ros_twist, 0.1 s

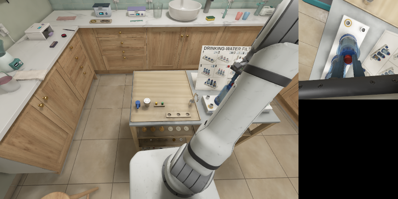R 432 -364 211, 0 0 -100, 91 41 1, 18. Base. Camera -2 143 703, 60 -6 -80, -10 -100 0

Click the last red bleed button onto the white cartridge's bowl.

twist: {linear: {x: -0.001, y: 0.002, z: -0.024}, angular: {x: 0.00, y: 0.00, z: 0.00}}
gripper: {position: 0.010}
cmd_vel: {linear: {x: 0.000, y: 0.000}, angular: {z: 0.00}}
